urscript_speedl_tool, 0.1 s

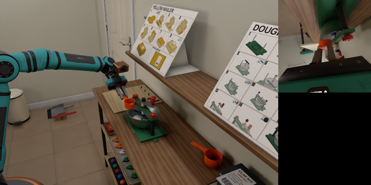R -97 573 1089, 45 59 -67, 83 1 56, 18. Base. Camera 722, -1 45 89, 100 2 0

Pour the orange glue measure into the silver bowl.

speedl(in_tool([0.000, 0.000, 0.000, 0.00, 0.00, 0.00]), a=5)
rq_move(255)
set_base([0.000, 0.000, 0.00])
